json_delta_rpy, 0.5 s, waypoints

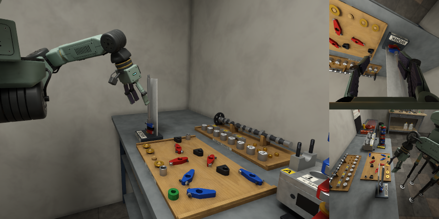R 615 -24 215, 43 -3 -90, 7 100 0, 74. Base. Camera 138 -583 327, 73 65 -21, 66 -75 0

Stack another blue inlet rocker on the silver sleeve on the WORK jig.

{"arm": {"position": {"x": -35.5, "y": -135.2, "z": 43.8}, "rotation": {"roll": 0.1, "pitch": 9.2, "yaw": 14.9}, "grip": 0.70}}
